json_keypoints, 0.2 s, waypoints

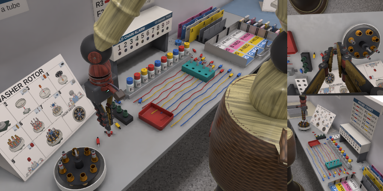R 522 200 223, -1 -2 -100, 35 94 -2, 9. Base. Camera 175 729 871, 29 -70 -65, -93 -38 0
{"arm": {"points": [522.6, 202.5, 342.6, 516.9, 186.8, 222.9, 527.1, 213.8, 222.4]}, "base": [0.0, 0.0, 0.000]}

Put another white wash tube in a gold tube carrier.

{"arm": {"points": [532.1, 261.8, 333.7, 528.2, 251.9, 213.8, 535.3, 270.6, 213.7]}, "base": [0.1, -0.3, 0.000]}
